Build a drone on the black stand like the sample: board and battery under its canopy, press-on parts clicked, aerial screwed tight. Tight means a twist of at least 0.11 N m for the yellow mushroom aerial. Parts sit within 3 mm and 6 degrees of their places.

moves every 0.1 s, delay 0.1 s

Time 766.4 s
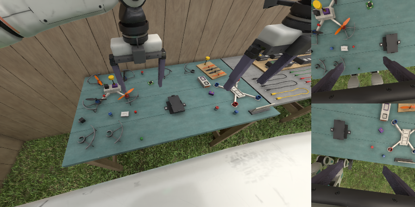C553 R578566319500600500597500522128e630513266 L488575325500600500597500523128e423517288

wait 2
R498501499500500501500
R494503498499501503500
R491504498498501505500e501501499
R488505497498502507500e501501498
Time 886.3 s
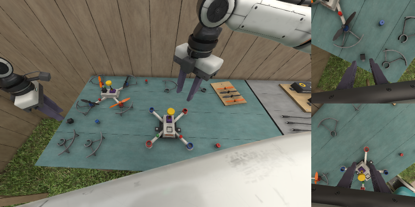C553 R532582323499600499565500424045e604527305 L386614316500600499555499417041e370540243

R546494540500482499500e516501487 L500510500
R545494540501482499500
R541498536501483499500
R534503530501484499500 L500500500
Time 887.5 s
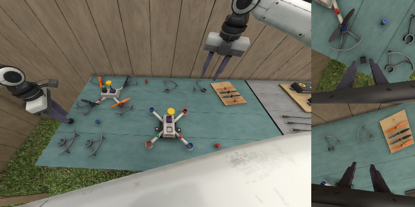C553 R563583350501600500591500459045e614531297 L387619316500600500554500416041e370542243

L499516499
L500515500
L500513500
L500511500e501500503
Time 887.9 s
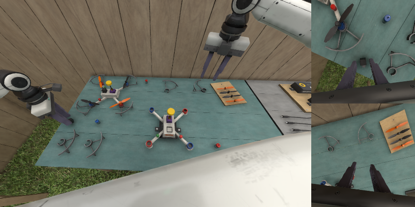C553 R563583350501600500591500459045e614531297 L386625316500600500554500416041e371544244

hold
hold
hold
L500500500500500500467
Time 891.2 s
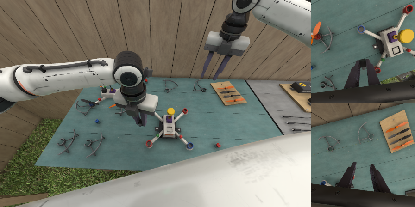C553 R563583350501600500591499459045e614531297 L489604301500600500597500474018e415540287

L553496492500488500500
L545501494501489499500
L528506497501493499500
L512509498500497499500
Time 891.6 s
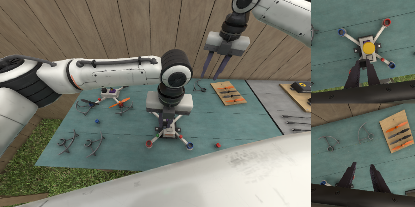C553 R563583350501600500591500459045e614530297 L512602298499600500600501492018e437539292

L505509499e503501500
L502506500e501500500
L501503500
L501502500500499500500
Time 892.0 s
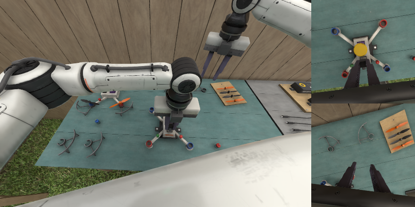C553 R563583350501600500591500459045e614531297 L516606297500600500600500494018e441540292

hold
hold
hold
L500505500500500499500
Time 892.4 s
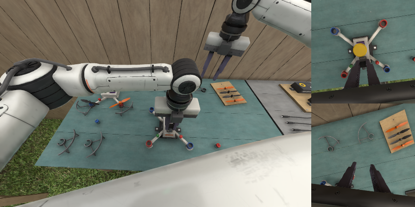C553 R563583350501600500591500459045e614531297 L516606297500600500600500495018e441540292

L500509500
L499508500
L499506500
L500506500
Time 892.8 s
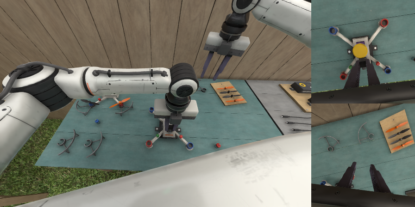C553 R563583350501600500591500459045e614531297 L516609297501600500600499495018e440542292

L500505500
L500503500
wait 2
L500504500
L500506500
L500508500
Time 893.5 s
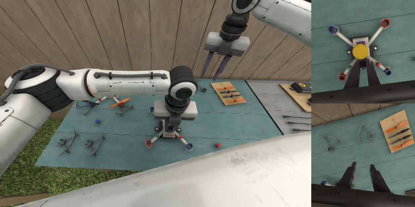C553 R563583350501600500591500459045e614531297 L516611297501600500600499495018e440543292

L500510500
L500512500
L500513500
hold
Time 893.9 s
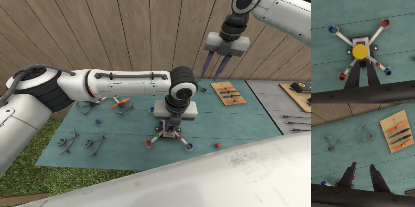C553 R563583350501600500591500459045e614531298 L516611297500600500600500495018e441543293

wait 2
L500507500
L500502500
L500500500
L500500500500500499513
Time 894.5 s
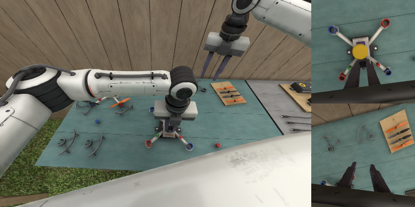C553 R563583350501600500591500459045e614531297 L516611297500600500600500495018e441543292

hold
hold
hold
hold
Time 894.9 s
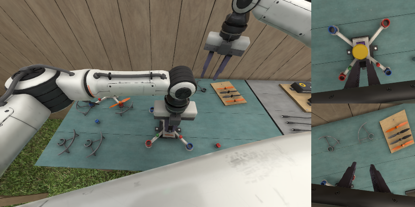C553 R563583350500600500591500459045e614531297 L516611297501600500600499495018e440543292

hold
hold
hold
L500488500
L497476500500499500523
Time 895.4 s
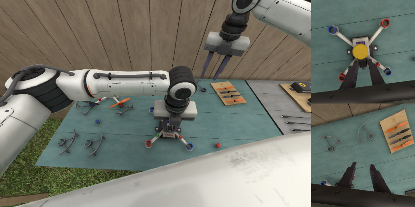C553 R563583350501600500591500459045e614531297 L516610297501600500600499495031e440543292

L483475499500493500500
L466480498500487501500
L450491497500482501500e452494493
L442502496500480500500e443500487
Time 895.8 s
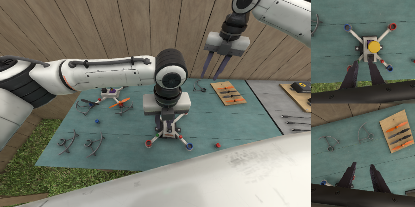C553 R563583350500600500591500459045e614531297 L506600297501600501600499509042e433539292

L439507495499479500500e440502481
L439508495499480501500e442504476
L439508496499480501500
L438508496499480501500
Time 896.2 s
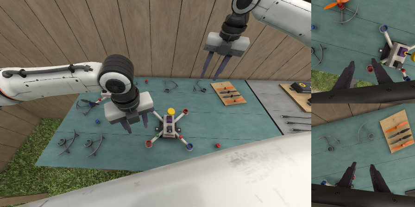C553 R563583350500600500591500459045e614531297 L479603295501600501592499539054e407539284

L438508496500480501500
L439507495500480501500
L439507495499480501500
L439507496499480501500e464497450
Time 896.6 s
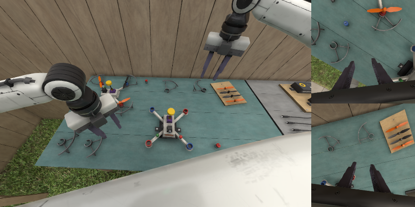C553 R563583350500600500591500459045e614531297 L452606293501600501576499565054e384542266

L439507496500481501500
L439507496500481501500
L439508496499480500500
L439507496499480501500
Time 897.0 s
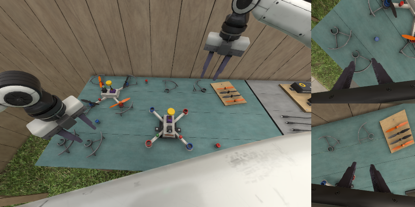C553 R563583350500600500591500459045e614531297 L425609291501600501553499585054e370541243

L439507496500480501500
L440508496500480501500
L447510496500481501500
L458514497500484501500
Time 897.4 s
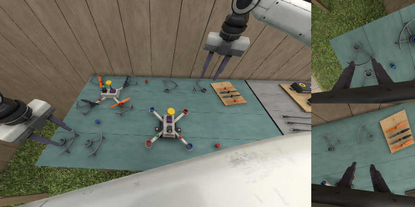C553 R563583350500600500591500459045e614531297 L398613289500600500525500597054e365540224

L474517499500489501500
L488517499500495500500
L496510500
hold
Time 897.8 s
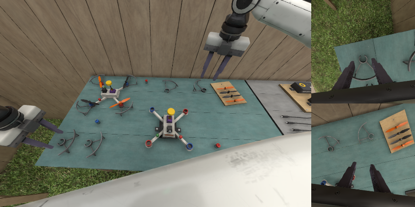C553 R563583350500600500591500459045e614531297 L389620289501600500511500599054e365541218

L500500500500500501500
hold
hold
L501506501
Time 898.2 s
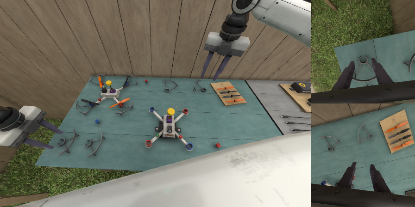C553 R563583350501600500591500459045e614531297 L388620289500600500511500599054e365541218

L502512501
L501515500
L500515499
L500514500e500499503
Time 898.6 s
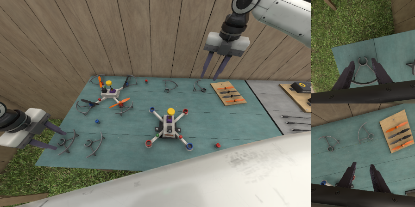C553 R563583350501600500591500459045e614531297 L389625289500600500511500599054e365542219

L500511500
hold
L500502499
L500500500500500500466
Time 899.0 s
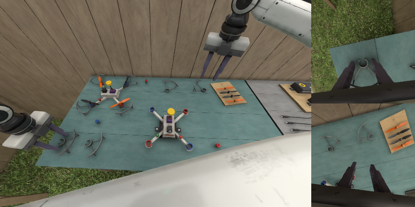C553 R563583350501600500591500459045e614531297 L389629289500600500511500599054e365542220

L500500500
hold
hold
hold
hold
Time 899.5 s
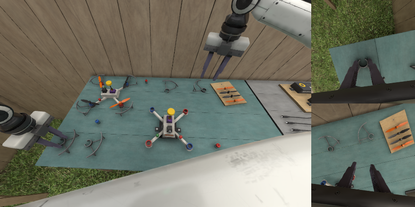C553 R563583350501600500591500459045e614531297 L389629289500600500511500599032e365542220

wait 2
L501488500500502500500
L505476500500505500500
L517470499500509500500
L531471498500515500500
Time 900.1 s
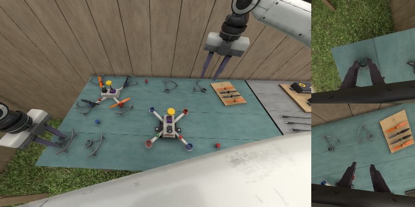C553 R563583350501600500591500459045e614531297 L390624289500600500515500599031e365541220

L537479499500526500500
L539489498499535500500
L547494498499538499500
L556495498500537499500e507502535
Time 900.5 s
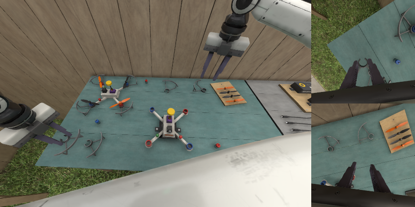C553 R563583350501600500591500459045e614531297 L405615288499600500550500587031e365541224

L560495497500536500500e510502542
L561495497500535500500e515502548
L561496497499535499500
L560496497499536499500
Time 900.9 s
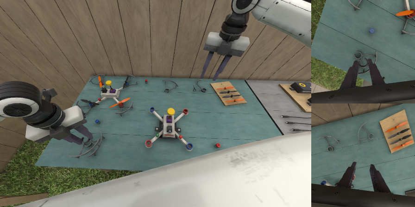C553 R563583350501600500591500459045e614531297 L430612287499600500588501547031e370542243

L560495497500536499500
L560495498500535499500
L560495498500535499500
L560495498500535499500
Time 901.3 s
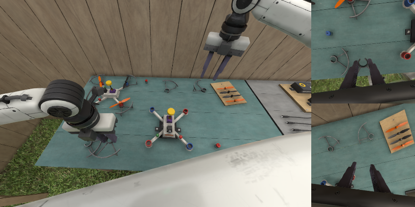C553 R563583350501600500591499459045e614531297 L457610285499600500600501494031e385543266

L558496497500536499500e551496539
L554497497500536500500
L545501498500530499500
L533506498500522499500
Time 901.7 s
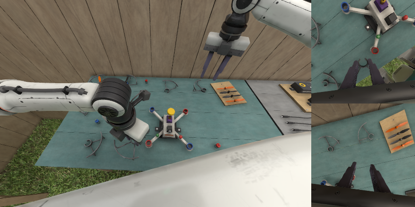C553 R563583350501600500591499459045e614531297 L482608284499600500582501443031e407542284

L519509499500513499500
L509510499501506499500
L504508500501503499500
L502506500500502500500
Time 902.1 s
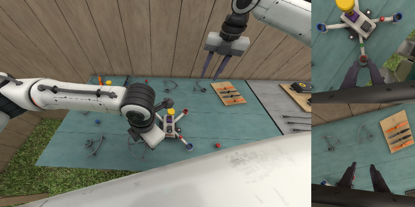C553 R563583350501600500591500459045e614531297 L492612284500600500567501426031e417544288

hold
L501502500
hold
hold
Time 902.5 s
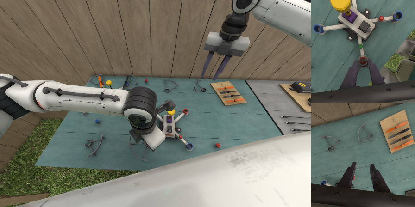C553 R563583350501600500591500459045e614531297 L492613284500600500565501424031e418545288

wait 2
L500500500499500501500
hold
L500500500499500501500
L500501501499500501500
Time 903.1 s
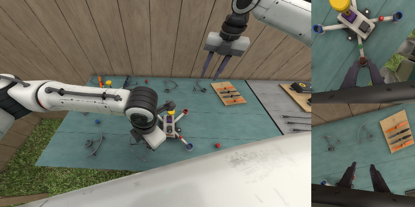C553 R563583350501600500591500459045e614531297 L492614283499600500565500424031e418545288

hold
hold
hold
hold
hold
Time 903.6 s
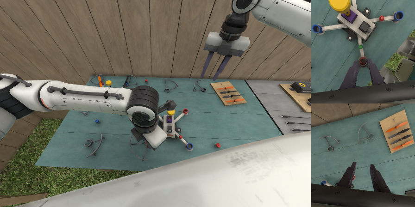C553 R563583350501600500591500459045e614531297 L493614284498600499565500424031e419545288

L500500500499500499500
hold
L500500500499500499500
L500500500499500499500
hold
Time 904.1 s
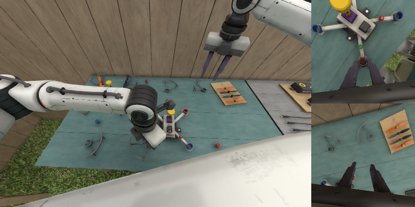C553 R563583350501600500591500459045e614531297 L492614284499600497565499424031e418546288

hold
hold
L499500500
hold
hold
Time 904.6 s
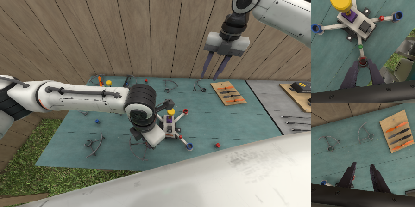C553 R563583350501600500591500459045e614531297 L492614284500600497565498424031e417546288

hold
L500502500
L500504500
L500505500
L500505500
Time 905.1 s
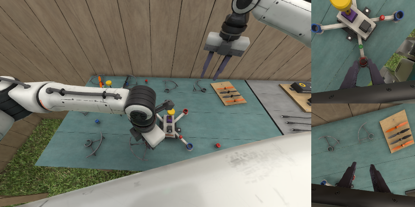C553 R563583350501600500591500459045e614531297 L492615284500600497565498424031e417546288

L500504500
hold
L500500500
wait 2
L500502500
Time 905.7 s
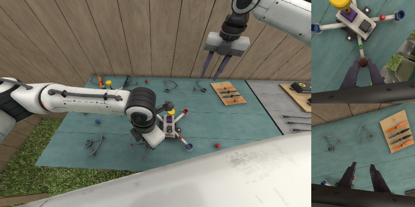C553 R563583350501600500591500459045e614531297 L492616284500600497565498424031e417547287

L500505500
L500506500
L500506500
hold
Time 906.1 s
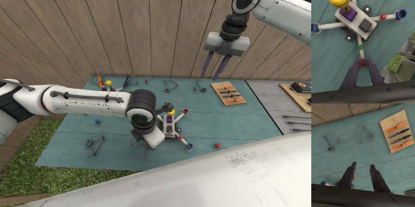C553 R563583350501600500591500459045e614531297 L492618284500600497565498424031e417548287

L500501500500500500513
hold
hold
hold
